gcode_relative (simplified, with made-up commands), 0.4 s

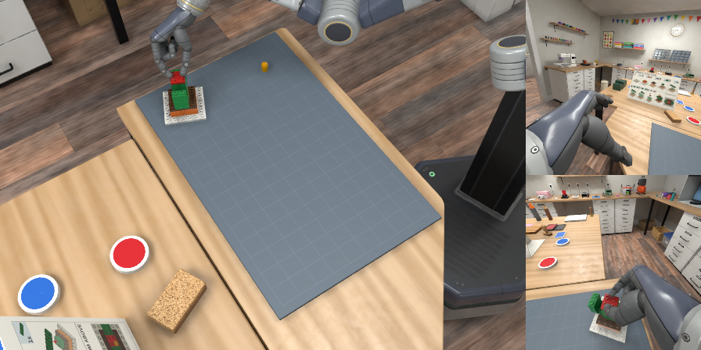R 515 -645 127, 39 44 -81, 71 -70 -4, 8, tips 15 29 124, 16 59 125, 7 44 65, -10 42 58, -22 41 52. L 427 105 286, 51 -57 -64, -85 -42 -30, 96, tips 15 12 123, 21 -106 124, 4 -106 125, -13 -107 122, -28 -104 102. Base. Camera 1055 90 1125, -39 -35 -85, -63 78 -4

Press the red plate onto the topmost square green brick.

T1 G91 G1 X0.2 Y-0.4 Z-2.6 A0.0 B0.0 C0.0 S0.0
T1 M100 (thumb) 0.1 1.0 -0.1
